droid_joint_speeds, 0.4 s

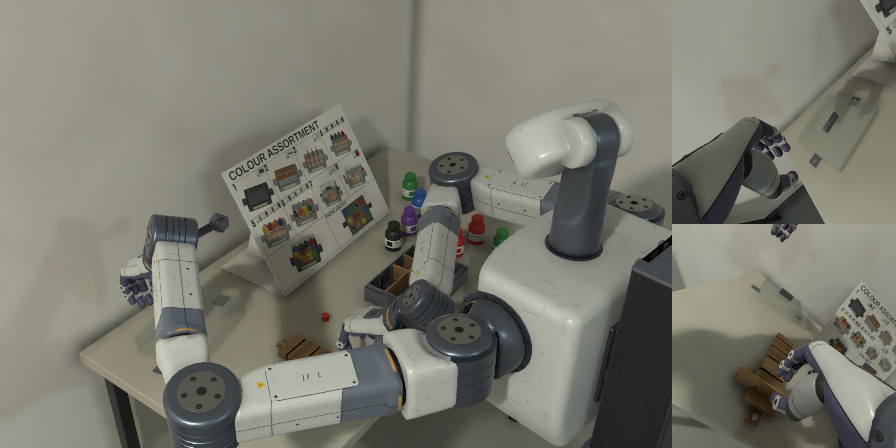R joints 86 -5 -103 120 40 -101 115, 363 127 842, 13 2 -99, 98 18 13, 24, tips 15 27 124, 23 66 126, 7 66 125, -10 40 66, -21 39 59. L joints 88 65 -78 96 71 -69 32, 615 370 971, 0 0 -100, -100 0 0, 30, tips 15 -24 124, 21 -69 126, 4 -69 125, -12 -70 122, -28 -72 109. Torso joints 606. Base. Camera -392 857 1833, 62 -56 -55, -68 -73 -2

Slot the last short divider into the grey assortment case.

[-0.13, 0.01, -0.02, -0.03, -0.13, -0.03, -0.04, 0.85, 0.001, 0.011, 0.000, 0.000, -0.015, -0.003, 0.000, -0.014, 0.000, 0.000, 0.000, 0.000, 0.000, 0.000, 0.000, 0.01, 0.00, 0.00, 0.00, 0.00, -0.01, 0.00, 0.68, 0.000, 0.000, 0.000, 0.000, 0.000, 0.000, 0.000, 0.000, 0.000, 0.000, 0.000, 0.000, 0.000, 0.000, 0.000, -0.004, 0.000, 0.000, 0.000]
